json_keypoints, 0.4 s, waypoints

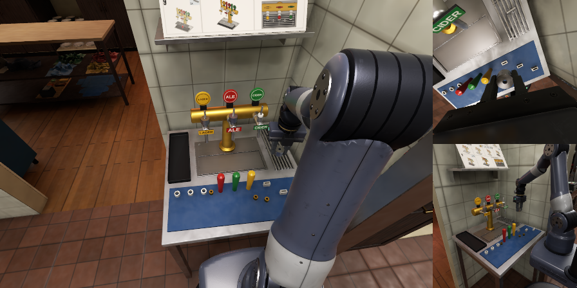R 448 -142 218, 3 -1 -100, -19 -98 1, 32. Base. Head -8 47. Camera 19 143 756, 67 -9 -74, -13 -99 0
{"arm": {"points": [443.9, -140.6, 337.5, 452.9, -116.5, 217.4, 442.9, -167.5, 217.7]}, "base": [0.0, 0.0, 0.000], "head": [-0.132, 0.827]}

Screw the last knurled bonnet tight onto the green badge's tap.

{"arm": {"points": [553.8, -115.8, 455.6, 564.2, -96.2, 335.8, 558.4, -137.8, 335.8]}}
